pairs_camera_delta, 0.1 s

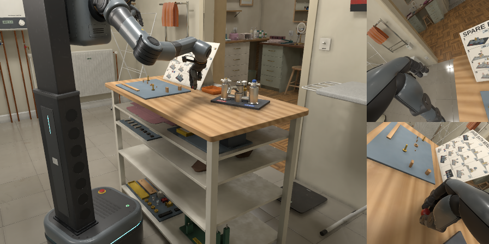R 56 -186 1590, 0 95 32, -18 -32 93, 11, tips 17 31 124, 25 59 125, 6 57 124, -14 43 56. L -315 -642 2025, 1 94 34, -47 30 -83, 96, tips 17 13 122, 29 -106 123, 6 -107 125, -18 -107 121. Base. Camera 1288, -1 -94 -34

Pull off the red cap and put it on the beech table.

R: position x=-13 y=+32 z=+13 rotation rx=+0.0 ry=-0.1 rz=+0.1 grip=-11 thumb thumb_x=+2 thumb_y=+17 thumb_z=-5 index index_x=-1 index_y=-10 index_z=-4 middle middle_x=+0 middle_y=-7 middle_z=-3 ring ring_x=+0 ring_y=+0 ring_z=+0 | L: position x=+0 y=+0 z=+0 | base forward=+0 left=+0 turn_left=+0.0
